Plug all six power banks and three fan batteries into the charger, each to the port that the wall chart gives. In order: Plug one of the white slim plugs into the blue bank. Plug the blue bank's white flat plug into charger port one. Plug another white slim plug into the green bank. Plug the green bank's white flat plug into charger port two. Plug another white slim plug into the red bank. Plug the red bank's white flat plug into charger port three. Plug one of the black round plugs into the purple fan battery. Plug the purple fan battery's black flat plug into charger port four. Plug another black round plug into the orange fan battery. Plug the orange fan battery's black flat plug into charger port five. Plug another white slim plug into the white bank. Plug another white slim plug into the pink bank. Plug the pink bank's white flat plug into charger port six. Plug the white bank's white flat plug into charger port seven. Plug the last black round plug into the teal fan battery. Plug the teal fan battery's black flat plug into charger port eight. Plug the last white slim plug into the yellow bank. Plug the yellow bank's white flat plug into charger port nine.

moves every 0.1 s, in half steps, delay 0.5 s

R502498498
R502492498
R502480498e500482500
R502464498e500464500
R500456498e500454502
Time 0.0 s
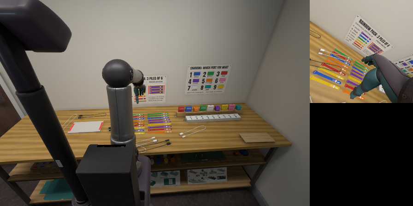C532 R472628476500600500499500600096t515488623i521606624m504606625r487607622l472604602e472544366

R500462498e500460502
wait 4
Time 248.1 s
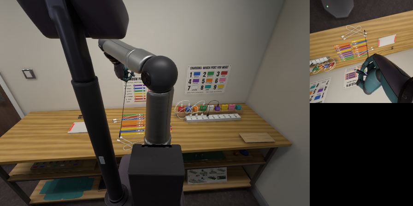C532 R474572443556538574455589489000t518536606i519556608m507546563r490543556l478542551e507536341

Rt501508496
hold
hold
B500497500
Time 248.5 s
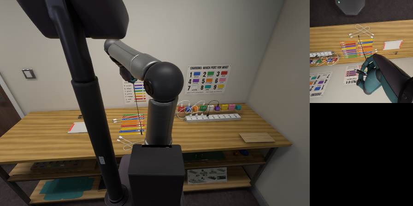C532 R480572441552532579463592487000t518536606i518556608m507546563r490543556l478542551e509537334

B501490500
B502481500
B503472500
B503464499
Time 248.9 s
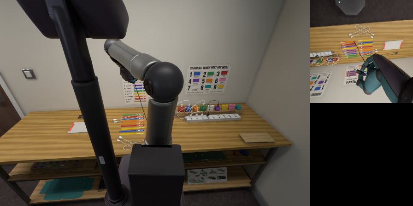C532 R480572441552532579463592487000t518536606i518556608m507546562r490543555l478542551e509537334

B504457499
B505451499
B506445500
B506440499
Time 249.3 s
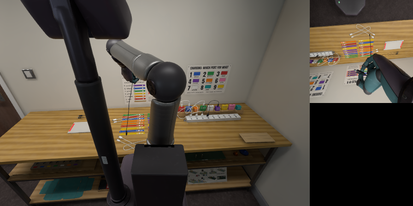C532 R483572442553532579464592487000t518536606i518556608m507546562r490543555l478542551e513537334

B506436499
B506433499
B507431499
B507430499
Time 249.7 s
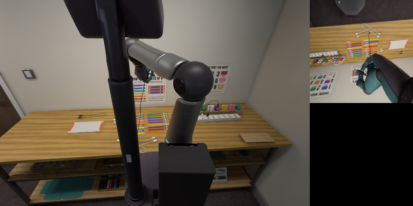C532 R502572443553532579463592487000t518536606i518556608m507546562r490543555l478542551e531537335

B507430499
B506431499
B506433499
B506436500
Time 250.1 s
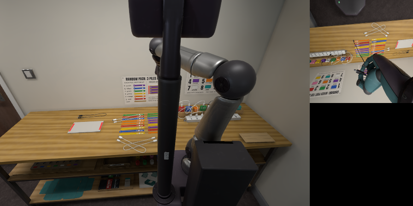C532 R530572445553532579463592488000t518536606i518556608m507546562r490543555l478542551e558537337

B506440500
B505445499
B505451499
B504458499
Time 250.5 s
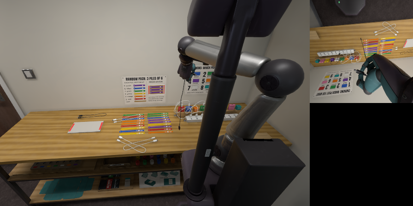C532 R561572448553532579463592488000t518536606i518556608m507546562r490543555l478542551e589537340

B504466500
B503473500
B502481500
B501489500
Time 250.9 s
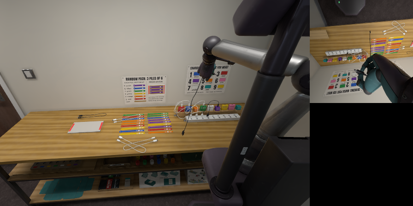C532 R587572449553532579463592488000t518536606i518556608m507546562r490543555l478542551e615537341

hold
hold
hold
hold
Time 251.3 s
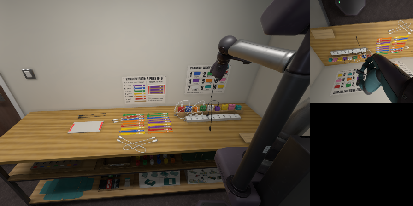C532 R603572451553532578463592488000t518536606i518556608m507546562r490543555l478542551e631537343

hold
hold
hold
hold
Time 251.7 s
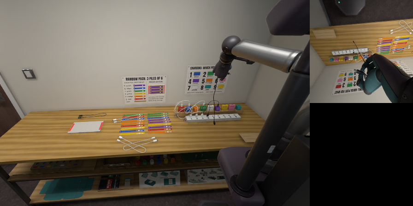C532 R606572451553532578463592488000t518536606i518556608m507546562r490543555l478542551e634537343

hold
hold
hold
hold
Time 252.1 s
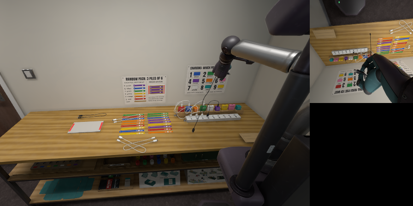C532 R606572451553532578463592488000t518536606i518556608m507546562r490543555l478542551e633537343

hold
hold
hold
hold
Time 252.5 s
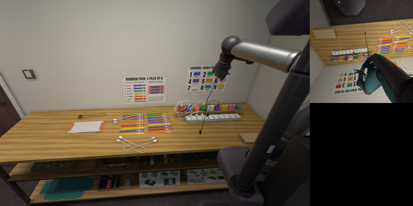C532 R606572451553532578463592488000t518536606i518556608m507546562r490543555l478542551e634537343

hold
R496524502500498500500
R489552507500496502500
R482588520500494504500
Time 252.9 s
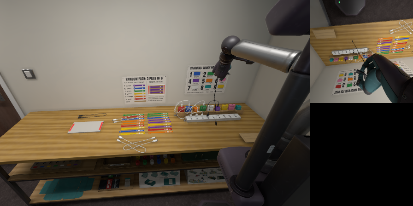C532 R606572451553532578463592488000t518536606i518556608m507546562r490543555l478542551e634537343

R478614535501492506500
R482628552501492508500
R487630568501492508500t501510496i502489493m500500501
R493626581503492510500t501512494i503487491
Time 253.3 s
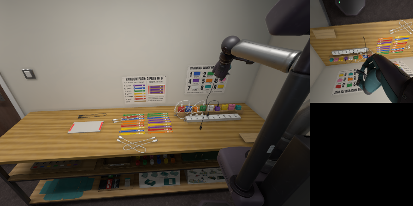C532 R605573451553532579463592488000t518536606i518556608m507546562r490543555l478542551e634537343

R498622589503492510500t501514493i503486490
R500620595505494511500t502515492i504484489
R501620597505494509500t502517490i504483487
R501618599509494509500t502518489i504482486
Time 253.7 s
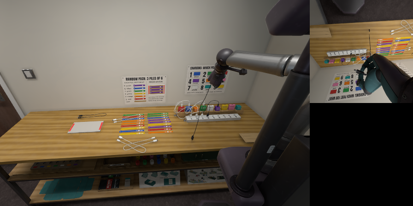C532 R602589456550533580462591487000t518536606i518556608m507546562r490543555l478542551e632537347

R501618599511492509500
R501616600513488513500
R501612599514484517500
R502602592516478520500
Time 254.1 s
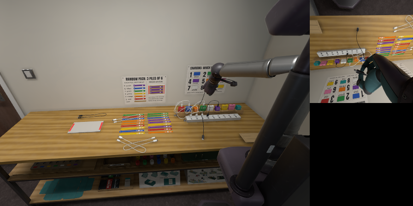C532 R601609470546534582458590487000t518536606i519556608m507546563r490543555l478542551e629536362

R503592582517476524500
R504588574517472528500
R504590576520470538500e418554581
R505594584523468548500e429574604
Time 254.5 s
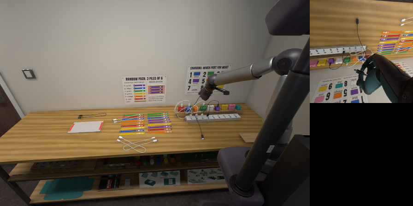C532 R600627486541531585454588490000t518536606i519556608m507546563r490543555l478542551e625539381

R506588592523474560500e467590624
R508584594518482568500
R510578587510490575500
R507572580503496580500
